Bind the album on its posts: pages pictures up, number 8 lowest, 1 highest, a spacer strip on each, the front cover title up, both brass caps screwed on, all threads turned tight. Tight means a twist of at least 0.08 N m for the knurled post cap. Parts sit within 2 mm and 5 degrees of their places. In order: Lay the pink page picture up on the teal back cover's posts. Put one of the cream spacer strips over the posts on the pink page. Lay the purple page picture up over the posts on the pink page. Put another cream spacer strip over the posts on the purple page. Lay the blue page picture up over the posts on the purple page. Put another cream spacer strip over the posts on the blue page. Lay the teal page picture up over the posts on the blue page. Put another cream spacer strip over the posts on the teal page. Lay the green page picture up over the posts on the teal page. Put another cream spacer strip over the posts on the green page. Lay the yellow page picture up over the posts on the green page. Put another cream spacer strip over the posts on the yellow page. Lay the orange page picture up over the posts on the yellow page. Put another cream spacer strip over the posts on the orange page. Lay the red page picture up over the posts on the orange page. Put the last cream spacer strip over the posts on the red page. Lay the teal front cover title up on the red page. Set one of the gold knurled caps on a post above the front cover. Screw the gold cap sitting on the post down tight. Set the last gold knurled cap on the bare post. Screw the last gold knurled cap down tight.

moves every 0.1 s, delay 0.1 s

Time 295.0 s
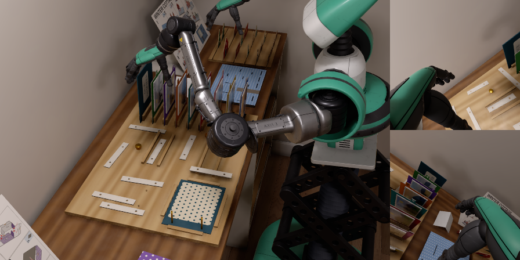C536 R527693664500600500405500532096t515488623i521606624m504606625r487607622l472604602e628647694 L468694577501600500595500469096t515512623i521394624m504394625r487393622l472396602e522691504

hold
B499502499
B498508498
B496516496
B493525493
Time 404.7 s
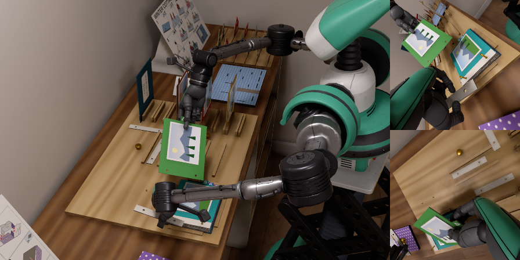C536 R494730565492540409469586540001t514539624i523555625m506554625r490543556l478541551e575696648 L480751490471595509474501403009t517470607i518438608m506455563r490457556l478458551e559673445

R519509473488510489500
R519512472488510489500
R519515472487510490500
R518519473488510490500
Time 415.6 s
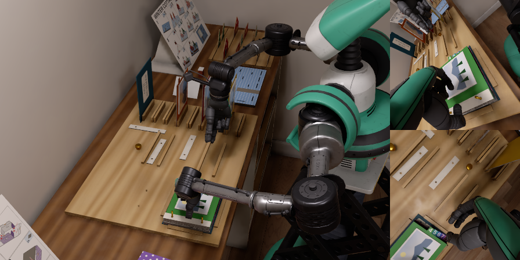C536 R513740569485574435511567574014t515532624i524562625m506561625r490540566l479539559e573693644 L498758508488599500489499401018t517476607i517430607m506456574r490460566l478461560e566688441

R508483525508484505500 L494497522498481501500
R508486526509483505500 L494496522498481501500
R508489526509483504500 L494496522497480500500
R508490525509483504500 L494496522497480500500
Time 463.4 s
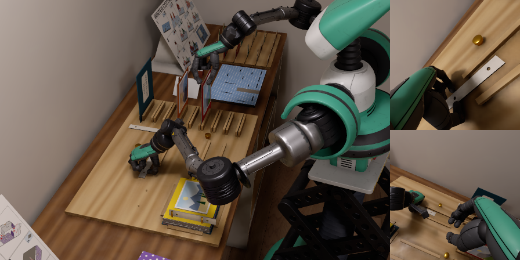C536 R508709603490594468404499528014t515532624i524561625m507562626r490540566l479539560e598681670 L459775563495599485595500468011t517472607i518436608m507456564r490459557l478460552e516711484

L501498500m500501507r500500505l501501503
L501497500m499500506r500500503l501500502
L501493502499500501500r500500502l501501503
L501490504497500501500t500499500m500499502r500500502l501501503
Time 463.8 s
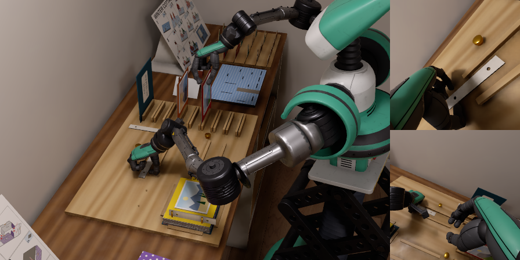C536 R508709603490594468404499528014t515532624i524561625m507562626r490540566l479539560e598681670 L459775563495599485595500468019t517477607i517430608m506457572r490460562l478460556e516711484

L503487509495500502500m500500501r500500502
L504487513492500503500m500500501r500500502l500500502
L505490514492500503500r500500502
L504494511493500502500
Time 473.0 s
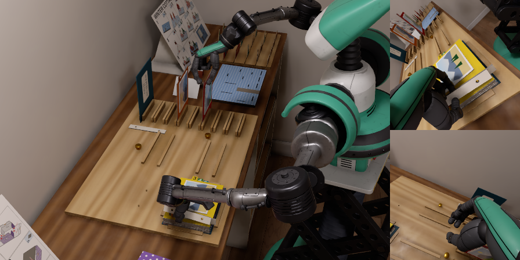C536 R508709603490594468404499528014t515532624i524561625m507562626r490540566l479539560e598681670 L492765506491600503470500405000t518464605i519443607m506455563r490457556l478458551e552685445

Li501507497
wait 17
Lt501495498
hold
hold
hold
hold
hold
hold
Li501507496
hold
hold
hold
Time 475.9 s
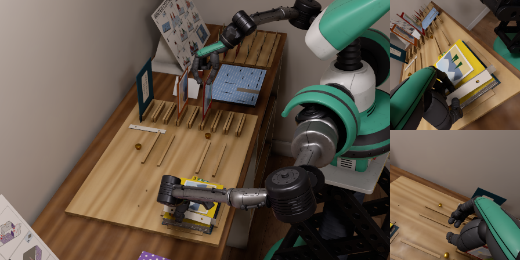C536 R508709603490594468404499528014t515532624i524561625m507562626r490540566l479539560e598681670 L492765506491600503470500405000t518465605i519444607m506455563r489457556l478458551e552685445

hold
hold
hold
hold
Lt500495498
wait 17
Lt501495499
hold
hold
Lt500495498
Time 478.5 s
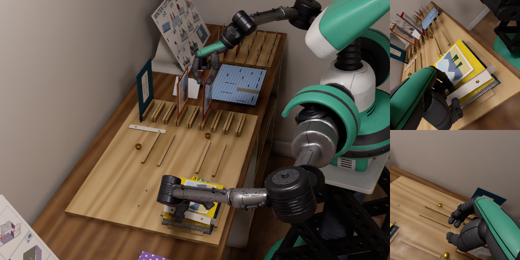C536 R508709603490594468404499528014t515532624i524561625m507562626r490540566l479539560e598681670 L492765506491600503470500405000t518465606i519444607m506455563r489457556l478458551e552685445

L500500500
hold
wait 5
Li502507495
hold
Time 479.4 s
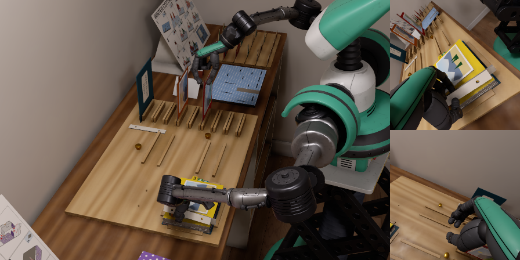C536 R508709603490594468404499528014t515532624i524561625m507562626r490540566l479539560e598681670 L492765506492600503470500405000t517465606i519444607m506455563r489457556l478458551e552685445

hold
hold
Li500507496
hold
hold
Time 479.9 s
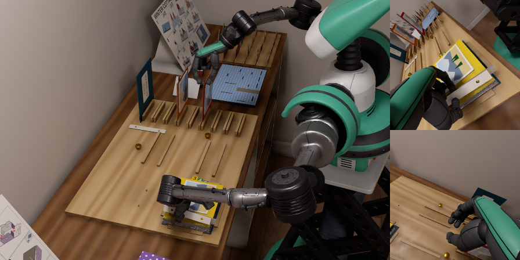C536 R508709603490594468404499528014t515532624i524561625m507562626r490540566l479539560e598681670 L492765506491600503470500404000t517465606i519444607m506455563r489457556l478458551e552685445

Lt501495498
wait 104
Lt500495498
hold
hold
hold
hold
hold
hold
hold
hold
hold
hold
hold
hold
hold
hold
L500499500
L500498500
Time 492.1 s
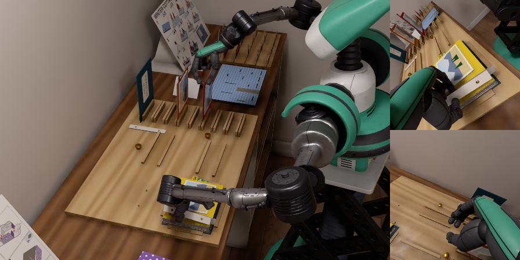C536 R508709603490594468404499528014t515532624i524561625m507562626r490540566l479539560e598681670 L492765506491600503470500405000t517465606i519444607m506455563r489457556l478458551e552685445

L500496500t501495498
L500494500
L500492499t501494498i502508496
L500492499
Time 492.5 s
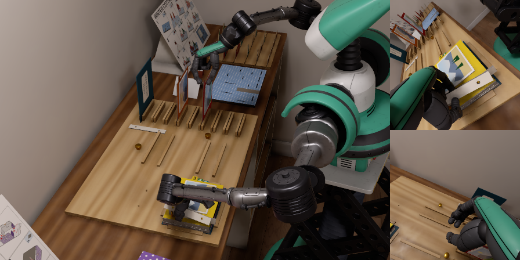C536 R508709603490594468404499528014t515532624i524561625m507562626r490540566l479539560e598681670 L492763506491600503470500405000t518464606i519445607m506455563r489457556l478458551e553685445

L500491500i501506497
L500491501t500497499i500502499
L501491504t500499500i500501500m500500501r500501501l501500501
L502492507i500501500m500500502
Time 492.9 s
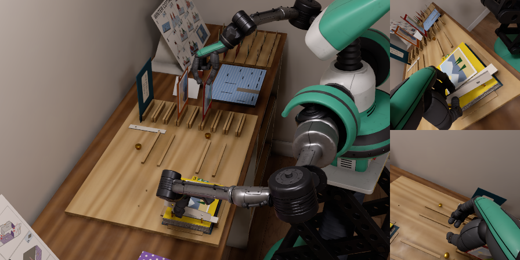C536 R508709603490594468404499528014t515532624i524561625m507562626r490540566l479539560e598681670 L492760506491600503470500404000t518462606i520448605m506455563r489457556l478458551e554684444

L503493510m500500502r500501502l501501502
L503495510t500498499m500500502
L503497509
L502499506
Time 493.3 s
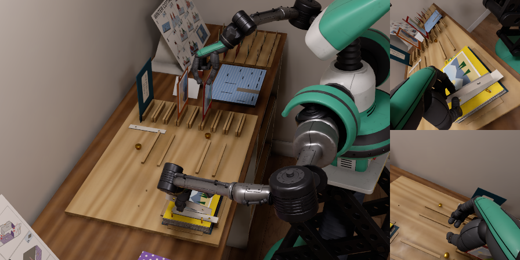C536 R508709603490594468404499528014t515532624i524561625m507562626r490540566l479539560e598681670 L493757509491600503470500405000t518463606i519447606m506455565r490458558l478459553e554684444

hold
hold
hold
L495500506499500500500t500497499
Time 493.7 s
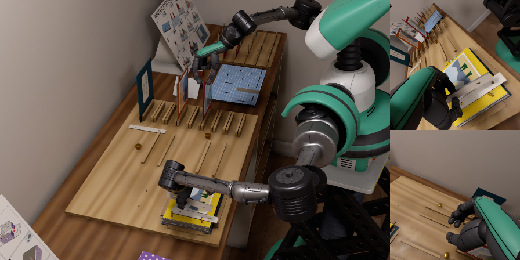C536 R508709603490594468404499528014t515532624i524561625m507562626r490540566l479539560e598681670 L494757511491600503470500405000t518463606i519447606m506455565r490458558l478459553e553684445

L488500513498499500500r500500501
L478501524496498500500
L469502532495497500500
L464503539494497500500i500502500
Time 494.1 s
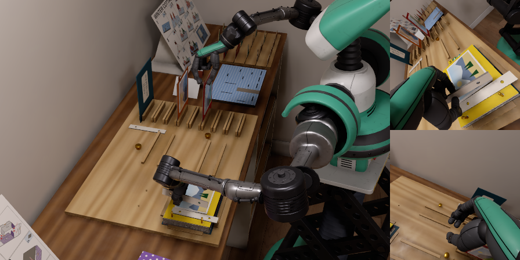C536 R508709603490594468404499528014t515532624i524561625m507562626r490540566l479539560e598681670 L489757516492600500472497404000t518462606i519447606m506455565r490458559l478459553e547686447

L462503541493496501500t500497498i500503499r500500499
L462502542493496501500t501496498i501504499m500500499r500500498l500499499
L461502542494496501500t501495498i501504498m500500498r500499498
L462503542494497501500t501494497i501505497r500499498l500499499e463513546
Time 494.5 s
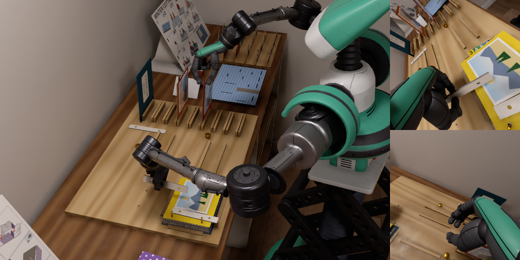C536 R508709603490594468404499528014t515532624i524561625m507562626r490540566l479539560e598681670 L474759532493599490476488404000t517462606i519448607m506455565r490458558l478459553e530695460

L464504540494497501500
L469507535495497501500l500500499
L476513528496498501500t501493496i501506497m500499499
L483519520
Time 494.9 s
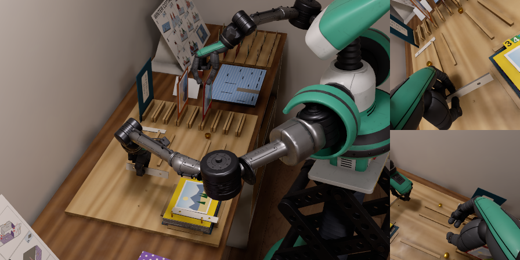C536 R508709603490594468404499528014t515532624i524561625m507562626r490540566l479539560e598681670 L459761548494598482481481404000t518462606i519448607m506455564r490457556l478458551e516701479

L489522513
L493523508
L495520506t501495497i500504498
L497516504t501497498i500502499m500501501
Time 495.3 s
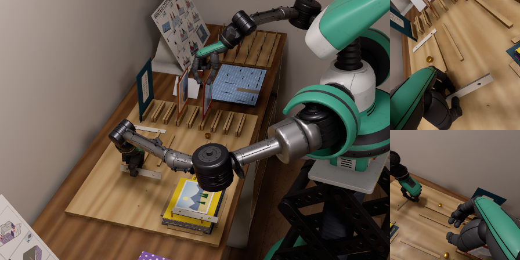C536 R508709603490594468404499528014t515532624i524561625m507562626r490540566l479539560e598681670 L454769554493598480481479404000t518462606i520448607m506454563r490457556l478458551e513705489

L498511502t500497499l501500501
L500506501t500499500i500501500m500500501l500500501
L500503500t500501500i500499500m500499499l499500500
Ll500500499
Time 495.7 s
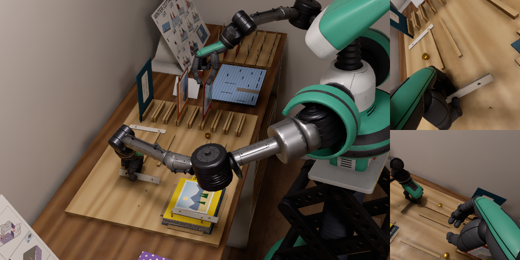C536 R508709603490594468404499528014t515532624i524561625m507562626r490540566l479539560e598681670 L453774556493598480481479404000t518462607i519448607m506455564r490457556l478459551e512707492

L500499500t500502500i500498500
L501497500t500502500i500497500
L500496500t500506501i499493500m500501502r500501501l500500501
L500495500t500509498i499488500m500502506r500500503l500501503
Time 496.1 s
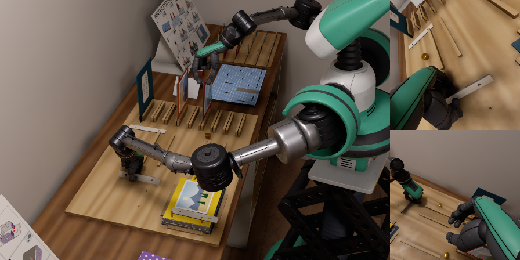C536 R508709603490594468404499528014t515532624i524561625m507562626r490540566l479539560e598681670 L453774556493598480481479404000t518465607i519445607m506454562r490457556l478459551e512707492

L500493500t499510500i498487500m500502507r500502506l501501503
L501490499m500501507r500501503l501502505
L501487499m500500505r500503504l501500504
L503480498t500501500m500500504r500502504l500500503e499489493
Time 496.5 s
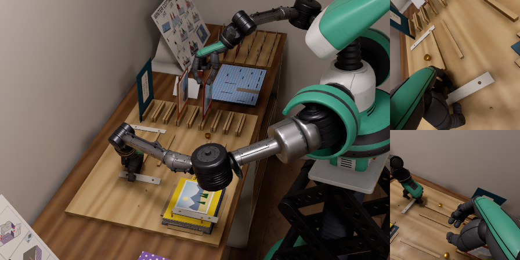C536 R508709603490594468404499528014t515532624i524561625m507562626r490540566l479539560e598681670 L453772555493598480481479404016t517475607i517431607m506457570r490459561l478460555e512706491

L504474497
L508472492l500500502
L514475488501500500500r500499501
L523482480503501501500r500499501l501500501
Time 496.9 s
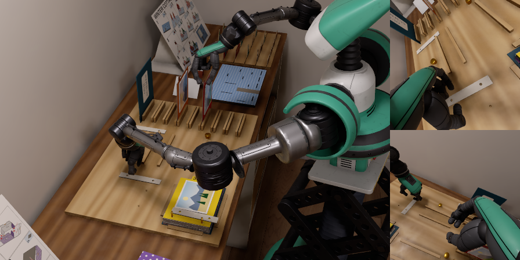C536 R508709603490594468404499528014t515532624i524561625m507562626r490540566l479539560e598681670 L455762554493598480481479404017t517476607i517430607m506457574r490461565l478460558e513702487

L530490473504502501500l501501501
L536496467504503501500
L538498465504503501500
L540499465505503500500
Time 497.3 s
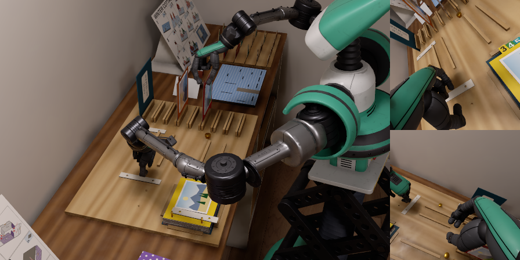C536 R508709603490594468404499528014t515532624i524561625m507562626r490540566l479539560e598681670 L466757544490598485479483404017t517476607i517430607m506457574r490460566l479461560e521698470

L540499466505502500500
L540499466505502501500
L540499466505503501500
L540500465505503500500e546479472
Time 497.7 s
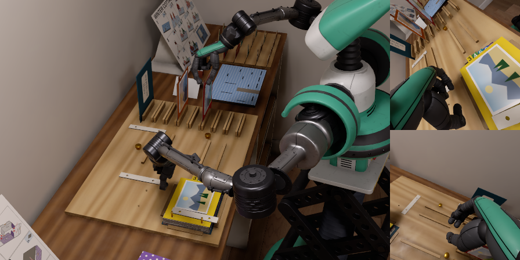C536 R508709603490594468404499528014t515532624i524561625m507562626r490540566l479539560e598681670 L482757530487599492477489403018t517476607i517430607m506457574r490460566l479461560e537691453

L540500466505503500500
L539500466505502501500
L539500466504502501500
L535501470504502501500
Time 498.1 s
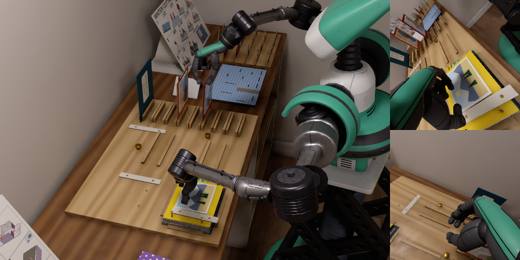C536 R508709603490594468404499528014t515532624i524561625m507562626r490540566l479539560e598681670 L499757516485599499473495404018t517476607i517430607m506457574r490460566l479461560e557683444

L528503476504502500500
L518505484
L509505492501501500500
L503503497
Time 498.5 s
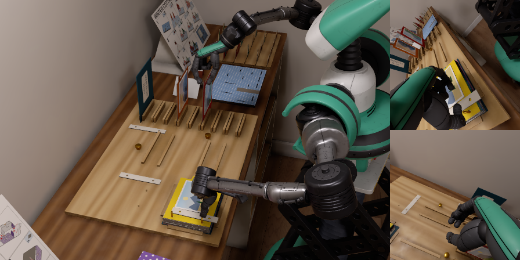C536 R508709603490594468404499528014t515532624i524561625m507562626r490540566l479539560e598681670 L511758506484599505471500404018t517476607i517430607m506457574r490460566l479461560e572678441

hold
hold
L500501499
L500503499
L500505498500500499500
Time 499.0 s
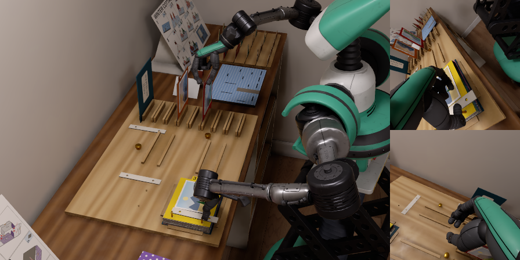C536 R508709603490594468404499528014t515532624i524561625m507562626r490540566l479539560e598681670 L511759506484599505470500405018t517476607i517430607m506457574r490460566l479461560e573677441

L500507498
L500510498
L501512499
L501512499
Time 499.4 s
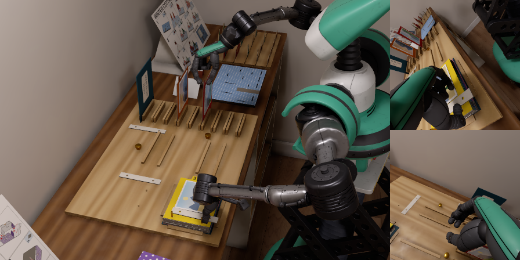C536 R508709603490594468404499528014t515532624i524561625m507562626r490540566l479539560e598681670 L511762505485599505470500405018t517476607i517430607m506457574r490460566l479461560e572678441

L500511500499500500500
L500510500
L500507500
L500505500
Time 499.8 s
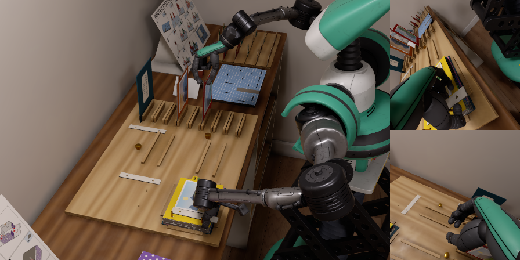C536 R508709603490594468404499528014t515532624i524561625m507562626r490540566l479539560e598681670 L511767505485599504470500405018t517476607i517430607m506457574r490460566l479461560e569679441

hold
L501501500
hold
Lt500495500i500504501
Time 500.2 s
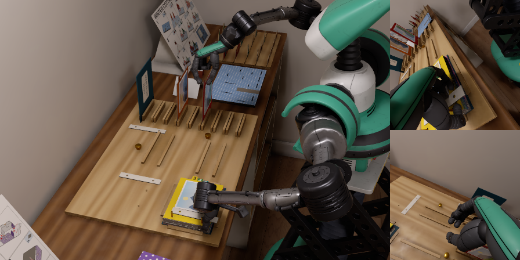C536 R508709603490594468404499528014t515532624i524561625m507562626r490540566l479539560e598681670 L512768505485599504470500405017t517476607i517430607m506457574r490460566l479461560e569679441

hold
Li501505501
Li501505500
Lt501499500i501505500
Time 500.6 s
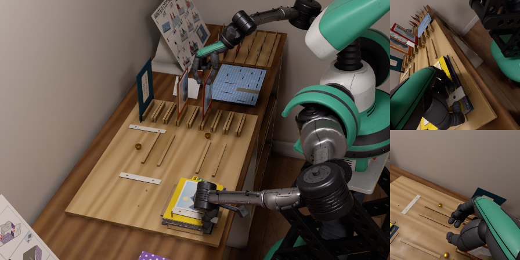C536 R508709603490594468404499528014t515532624i524561625m507562626r490540566l479539560e598681670 L512768505485599504470500405010t517471607i518435608m506457574r490460566l479461560e569679441

Lt500498500i500505500
Li500503500
Lt500496497i500505497m500500499r500500499l500500499
Lt501490494i502510494m500500497r500500497l500500497
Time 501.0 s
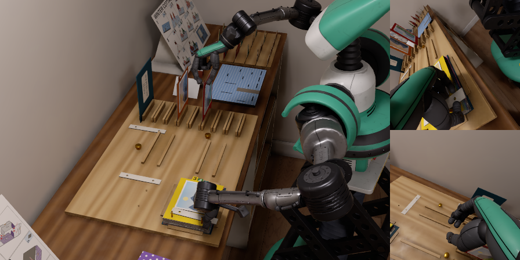C536 R508709603490594468404499528014t515532624i524561625m507562626r490540566l479539560e598681670 L512768505485599504470500405008t517471607i518438608m506457574r490460566l479461560e569679441

Lt502485492i503514491m500500497l501500497
Lm500500497r500500497
Lt501484492i503516491m500500497r500500497l501499498
Lm500500497l501500498
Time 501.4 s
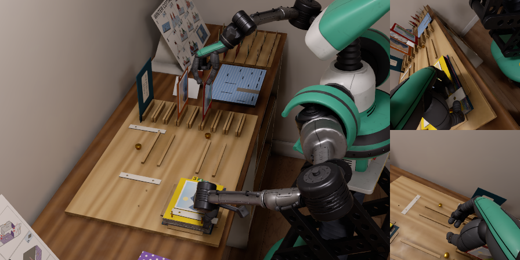C536 R508709603490594468404499528014t515532624i524561625m507562626r490540566l479539560e598681670 L512768505485599504470500405008t518470607i518438608m506457570r490460562l479461556e569679441

Lm500500497r500500497l500500498
hold
L500500500m500500497r500499497l500500498
L500499500
L500496500
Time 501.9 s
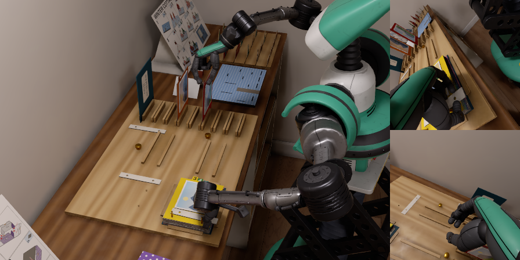C536 R508709603490594468404499528014t515532624i524561625m507562626r490540566l479539560e598681670 L512768505485599504470500405008t518470607i518438608m506457566r490460559l479460554e569679441

L500493500m500499498r500499499l500499499
L500490500
L500488500
L499486500m500499499r499499499l500499499
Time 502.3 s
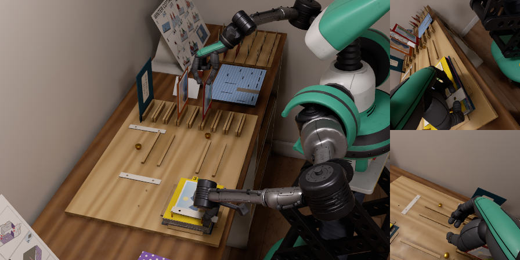C536 R508709603490594468404499528014t515532624i524561625m507562626r490540566l479539560e598681670 L512766504485599504470500405009t518470608i518438608m506456563r490459557l478460552e570678441

L499484500
L498485499501500501500
L496488497501500502500
L493493495501499503500
